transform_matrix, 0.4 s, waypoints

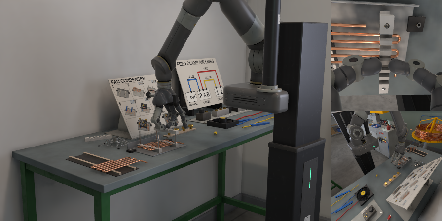R 358 283 77, 0 -6 -100, 11 -99 6, 8, tips 0 -19 158, 30 97 176, 0 13 161, -30 94 176. Base. Camera -866 1416 466, 72 -67 -18, -68 -73 0
matrix: 0.994 0.107 0.005 0.358 0.108 -0.993 -0.058 0.283 -0.001 0.058 -0.998 0.077; gripper: 0.008; thumb: 0.000 -0.019 0.158; index: 0.030 0.097 0.176; middle: 0.000 0.013 0.161; ring: -0.030 0.094 0.176
base: 0.000 0.000 0.000

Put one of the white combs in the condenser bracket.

matrix: 0.993 0.116 0.011 0.358 0.116 -0.992 -0.058 0.283 0.004 0.059 -0.998 0.045; gripper: 0.000; thumb: 0.000 -0.013 0.155; middle: 0.000 0.002 0.154
